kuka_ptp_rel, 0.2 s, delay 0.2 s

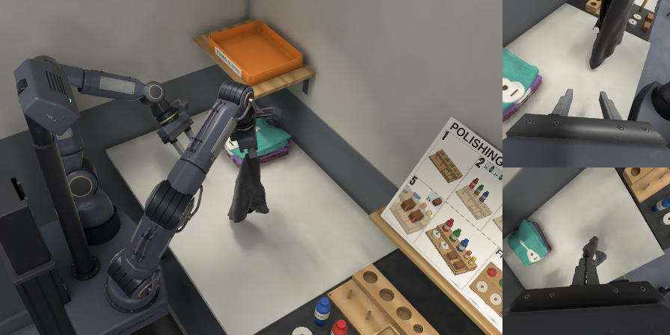R joints -14 15 20 65 -30 98 54, 461 -161 359, 25 0 -97, -47 -88 -12, 2. L joints -11 2 -3 116 25 47 -73, 402 86 185, 25 -64 -73, -90 -42 6, 50. Torso joints 400. Base. Camera -160 -1043 1404, 40 57 -72, 83 -55 3

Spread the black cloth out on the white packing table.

R: PTP_REL {A1 -0.71, A2 0.48, A3 -1.17, A4 -0.74, A5 0.05, A6 0.30, A7 7.44}
R: GRIP(5.1)
L: PTP_REL {A1 -0.65, A2 -1.23, A3 0.66, A4 2.21, A5 1.39, A6 -3.18, A7 0.64}
L: GRIP(53.3)
